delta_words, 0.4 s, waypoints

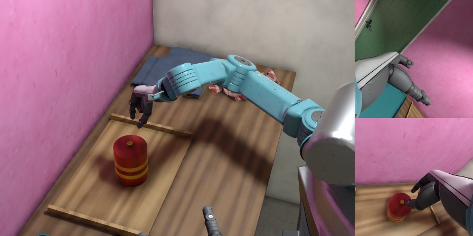R -101 862 984, -31 94 -16, -51 -3 86, 12, tips 15 27 124, 15 66 125, 6 43 74. L 8 625 454, -47 5 88, 88 -3 47, 96, tips 15 12 123, 21 -106 124, 4 -106 125. Base. Camera 1906, 1 66 75, 100 -1 0

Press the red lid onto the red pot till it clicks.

R right 7 up 9 near 1 tipaway 0 open 1t500500500i500500500m500500500 L right 0 B500500500
